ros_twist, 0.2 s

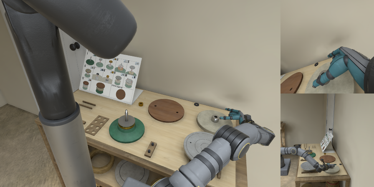R 660 -139 104, 25 93 -28, 97 -26 0, 59, tips 13 -11 103, 13 85 105, 5 36 62. Base. Camera -192 -19 701, 77 33 -55, 40 -91 2

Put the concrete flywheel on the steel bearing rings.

twist: {linear: {x: 0.011, y: 0.051, z: -0.054}, angular: {x: 0.00, y: 0.00, z: 0.00}}
gripper: {position: 0.047}
thumb: {thumb_x: -0.001, thumb_y: 0.062, thumb_z: 0.006}
index: {index_x: -0.003, index_y: -0.050, index_z: 0.007}
middle: {middle_x: 0.000, middle_y: 0.000, middle_z: 0.000}
cmd_vel: {linear: {x: 0.000, y: 0.000}, angular: {z: 0.00}}
